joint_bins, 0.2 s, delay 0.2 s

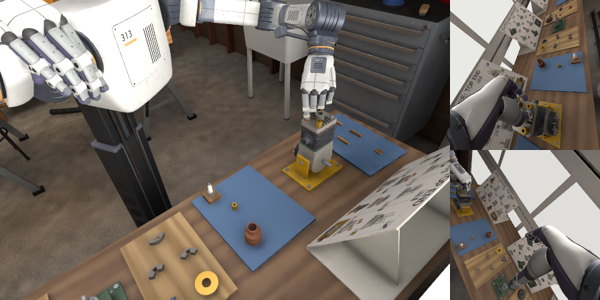R joints 51 117 2 129 -59 86 -145, 293 -344 494, 0 0 -100, 100 0 0, 96, tips 15 -12 123, 21 106 124, 4 106 125, -13 107 122, -28 104 102. L joints 72 33 -65 91 93 -73 -30, 557 59 223, -1 1 -100, -15 99 1, 11, tips 16 -28 124, 15 -66 125, 7 -44 70, -10 -40 62, -21 -40 57. Torso joints 801. Base. Camera 659 -577 668, -37 65 -67, 91 41 -10

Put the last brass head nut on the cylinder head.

127 128 128 128 128 128 128 255 128 128 128 128 128 128 128 128 128 128 128 128 128 128 128 131 123 118 155 87 133 206 33 128 128 128 128 128 128 128 128 129 128 128 128 128 128 128 128 128 128 128
